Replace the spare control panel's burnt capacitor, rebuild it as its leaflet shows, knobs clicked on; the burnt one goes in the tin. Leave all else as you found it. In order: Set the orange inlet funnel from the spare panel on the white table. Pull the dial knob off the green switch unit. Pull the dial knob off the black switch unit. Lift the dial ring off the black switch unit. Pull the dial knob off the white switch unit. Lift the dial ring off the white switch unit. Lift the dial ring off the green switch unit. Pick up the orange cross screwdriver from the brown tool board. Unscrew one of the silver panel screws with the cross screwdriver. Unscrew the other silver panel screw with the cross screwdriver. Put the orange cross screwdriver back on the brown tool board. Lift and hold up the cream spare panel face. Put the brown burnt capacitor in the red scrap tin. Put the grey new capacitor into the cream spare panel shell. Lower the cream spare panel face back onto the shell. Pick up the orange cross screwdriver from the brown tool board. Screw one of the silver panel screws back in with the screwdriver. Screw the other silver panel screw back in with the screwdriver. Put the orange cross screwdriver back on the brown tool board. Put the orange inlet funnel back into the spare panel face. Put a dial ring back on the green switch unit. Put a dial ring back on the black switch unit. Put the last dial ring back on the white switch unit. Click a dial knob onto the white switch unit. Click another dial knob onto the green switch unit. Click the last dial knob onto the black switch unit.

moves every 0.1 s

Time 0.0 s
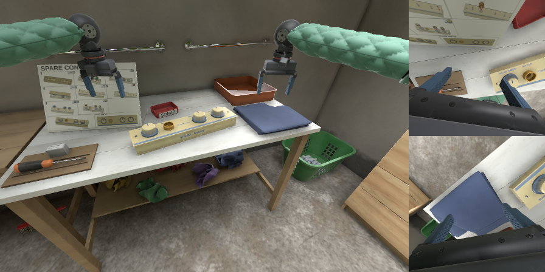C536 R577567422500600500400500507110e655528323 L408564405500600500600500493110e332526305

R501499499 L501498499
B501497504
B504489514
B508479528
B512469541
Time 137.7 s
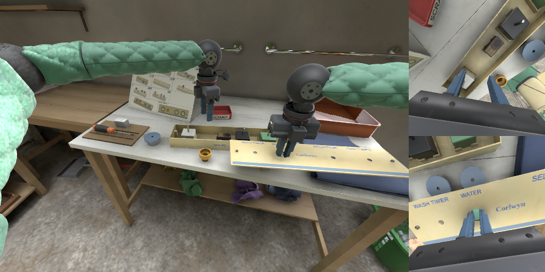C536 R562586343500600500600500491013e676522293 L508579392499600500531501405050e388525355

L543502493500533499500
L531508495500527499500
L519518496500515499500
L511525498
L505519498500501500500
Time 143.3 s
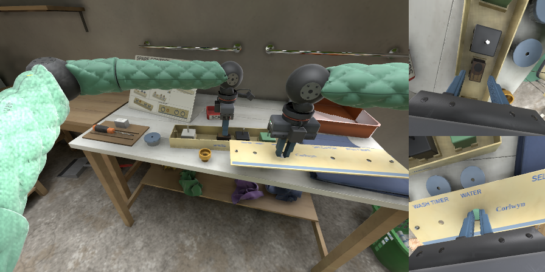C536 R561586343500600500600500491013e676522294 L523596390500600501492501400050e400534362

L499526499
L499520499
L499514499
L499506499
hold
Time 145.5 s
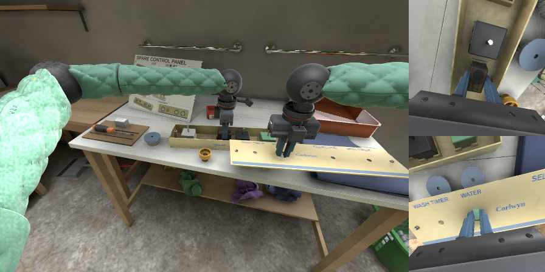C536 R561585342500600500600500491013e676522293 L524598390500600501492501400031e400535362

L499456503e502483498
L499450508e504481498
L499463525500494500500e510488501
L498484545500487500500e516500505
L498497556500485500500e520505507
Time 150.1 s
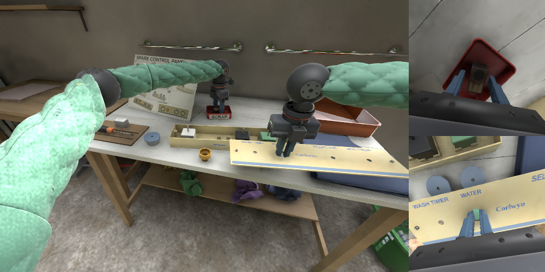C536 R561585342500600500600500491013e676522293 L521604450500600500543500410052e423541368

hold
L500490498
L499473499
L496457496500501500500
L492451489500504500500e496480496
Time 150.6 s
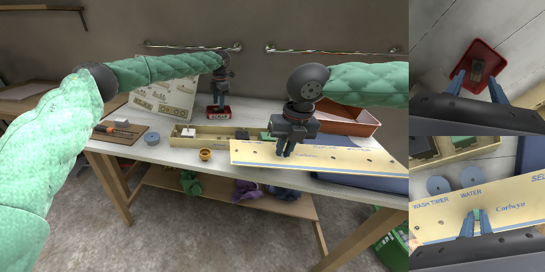C536 R561585342500600500600500491013e676522293 L521592449500600500542500409052e423537367

L484458477500509500500e482481494
L472476462500516500500e462491491
L463493452500520500500e449501488
L460499447500522500500e445505485
L459499449499523500500e447507483
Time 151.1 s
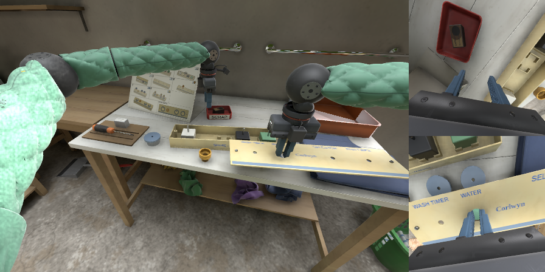C536 R561586342500600500600500491013e676522293 L505584427500600502510502401052e400531361

L454499453499523500500e449506481
L448499463499518500500e449508478
L442500476499510500500e450510476
L436501487499505500500e453511475
L434502497e458510475
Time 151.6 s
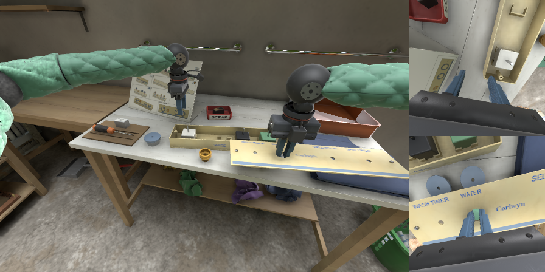C536 R562586343500600500600500491013e677522293 L475584413501600501487501401052e370533347

L436502503e464508476
L434501505e466507475
L436500504
L435500504
L435500505e472509475
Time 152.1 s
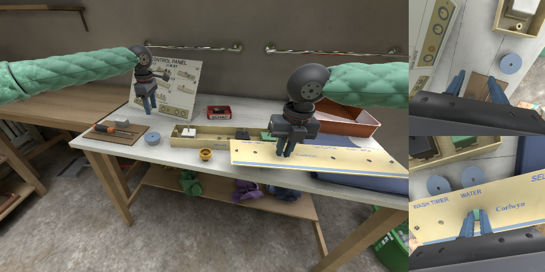C536 R562585343500600500600500491013e677522293 L441585416501600501487501401052e349537331

L436500505e475505475
L438500504
L435501504
L446504503
L460510503e491507490
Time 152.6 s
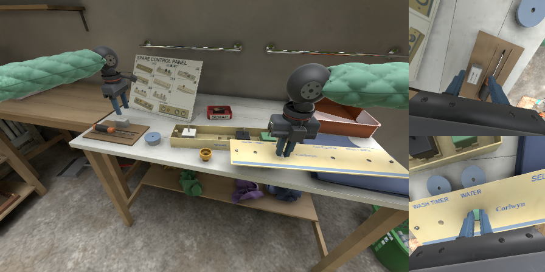C536 R562585343501600500600499491013e677522294 L409587419501600500487501401052e336541316

L478511501e497504497
L492506500
hold
hold
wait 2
L501498499
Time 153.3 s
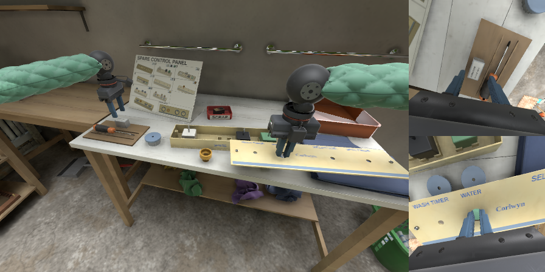C536 R562586343501600500600499491013e677522294 L405590419501600501487501401052e334542314

L503498498
hold
hold
hold
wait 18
L500499499500501500500
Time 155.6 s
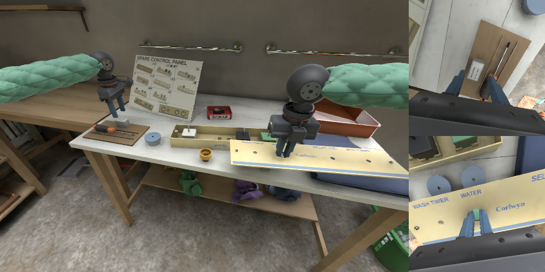C536 R562586343501600500600499491013e677522294 L405590419501600501487501401052e334542314

L500505500500505500500
L499512501499509501500
L499520501499508501500
L499524501500504500500
L500521500
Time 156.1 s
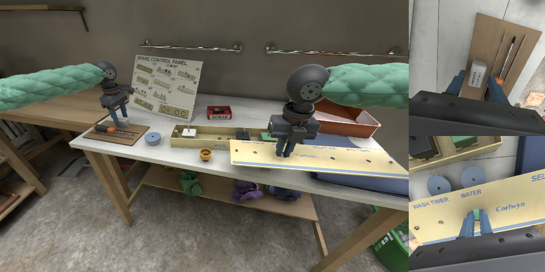C536 R562586343501600500600499491013e677522293 L405600420500600500477500403052e334546314

L501515499
L501506499e504499505
Le504498505
hold
L501498499500501500500
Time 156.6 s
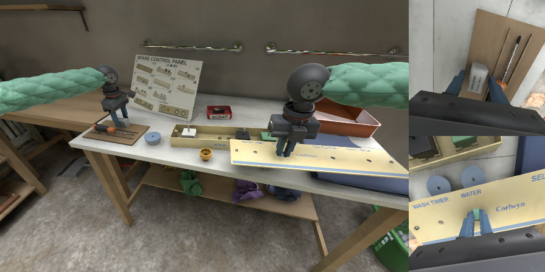C536 R562585343501600500600499491013e677522293 L405603420500600500477500403052e334546314

hold
hold
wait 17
L500498499500500500460
L500498499500500500460
L501498499500500500460
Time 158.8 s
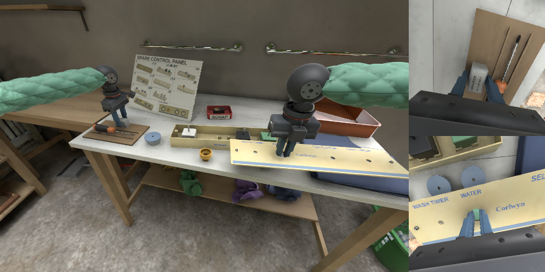C536 R562585343501600500600499491013e677522293 L405603420500600500476500403031e334546314

L501498499500500500468
hold
L501486499
L501469499
L507453497
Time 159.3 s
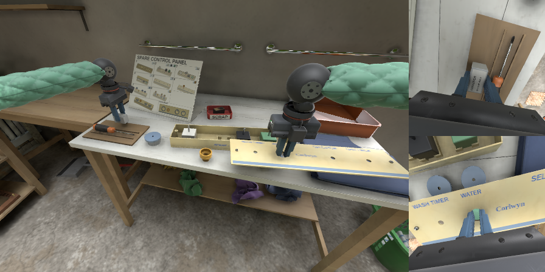C536 R562585343501600500600499491013e677522293 L405595419500600499476500403031e334544314

L516446495e511482512
L533453491500499501500e515483517
L551473487500498501500e519488522
L561491484500497500500e522492525
L562496484e524493526
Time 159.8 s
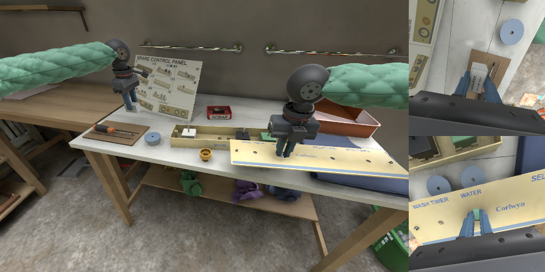C536 R562586343501600500600499491013e677522293 L428580414500600500479500402031e340537321

L563497484500498499500e526495528
L562498483500497500500e528496529
L564498482500497500500e532496531
L562498483500498500500e535496531
L563498484500498499500e536495530
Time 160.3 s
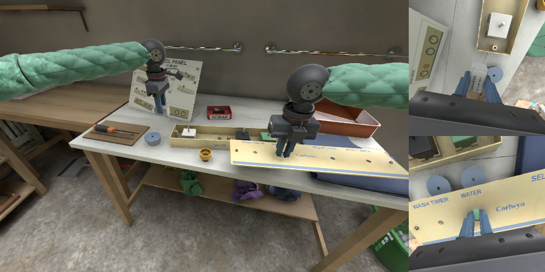C536 R562586343501600500600499491013e677522293 L462580405499600500484500401031e355533335

L562499484500498499500e539495530
L561498484500498499500e542496530
L561498483500498500500e544495529
L561498483500498500500e546496528
L562499483500498499500e549497527
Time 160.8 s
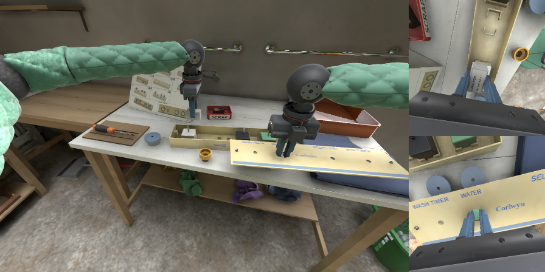C536 R562586343500600500600500491013e677522293 L495580397499600500488500401031e376529350

L561499484500497499500e550497525
L561498484e554497524
L553505485500498500500e547502520
L539517488e535509515
L522526493500499499500
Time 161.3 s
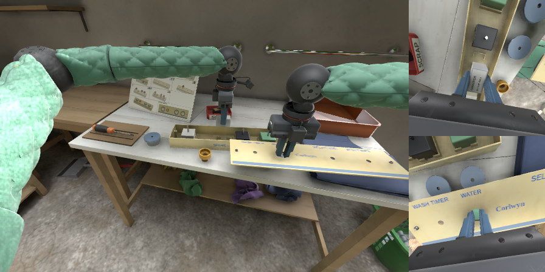C536 R561586343500600500600500491013e676522293 L523585390499600499491499400031e399527360

L509531497
L500524499
hold
L499500499
hold
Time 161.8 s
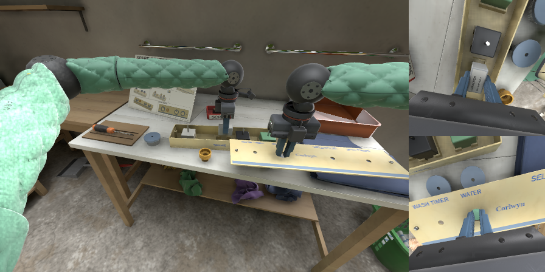C536 R561585342500600500600500491013e676522293 L524593390500600499492499400031e401532362

hold
hold
L498498499
L497498499
L497499500
L498499500
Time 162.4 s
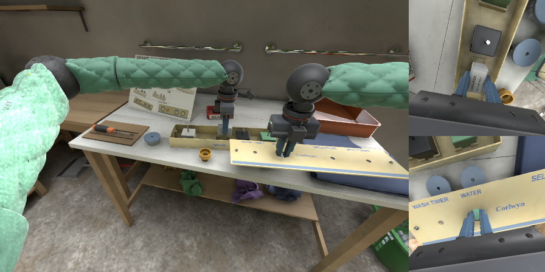C536 R561586343500600500600500491013e676522293 L524593390500600499492499400031e401533362

hold
hold
hold
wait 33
L499503498504500496500
L499508498508500493500
